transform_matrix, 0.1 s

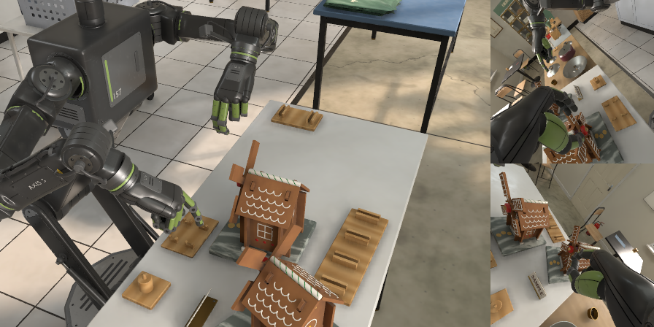R 461 -412 279, -1 0 -100, 87 49 -1, 0, tips 33 78 94, 29 110 121, 6 41 64, -10 38 59, -22 38 54. L 427 -82 308, -2 0 -100, -7 100 0, 40, tips 15 -20 124, 24 -74 126, 6 -75 125, -10 -40 66, -21 -39 59. Base. Camera 886 -994 954, -33 73 -60, 91 41 0
right matrix: -0.495 0.869 -0.011 0.461 0.869 0.495 -0.005 -0.412 0.001 -0.012 -1.000 0.279; gripper: 0.000; thumb: 0.033 0.078 0.094; index: 0.029 0.110 0.121; middle: 0.006 0.041 0.064; ring: -0.010 0.038 0.059; little: -0.022 0.038 0.054
left matrix: -0.997 -0.069 -0.019 0.427 -0.069 0.998 0.001 -0.082 0.019 0.002 -1.000 0.308; gripper: 0.040; thumb: 0.015 -0.020 0.124; index: 0.024 -0.074 0.126; middle: 0.006 -0.075 0.125; ring: -0.010 -0.040 0.066; little: -0.021 -0.039 0.059
base: 0.000 0.000 0.000

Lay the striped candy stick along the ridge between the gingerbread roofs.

done
